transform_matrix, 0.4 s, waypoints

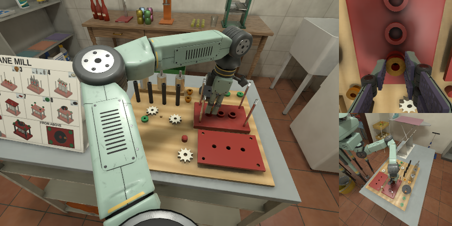R 662 -251 74, 1 8 -100, -96 29 1, 27. Base. Head -10 45. Camera 236 -13 493, 70 -12 -70, -17 -99 0
matrix: -0.293 -0.956 0.014 0.662 -0.953 0.293 0.080 -0.251 -0.081 0.010 -0.997 0.074; gripper: 0.027
base: 0.000 0.000 0.000
head: -0.168 0.781

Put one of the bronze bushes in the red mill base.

matrix: -0.294 -0.956 -0.018 0.663 -0.955 0.294 -0.027 -0.249 0.031 0.010 -0.999 0.064; gripper: 0.018
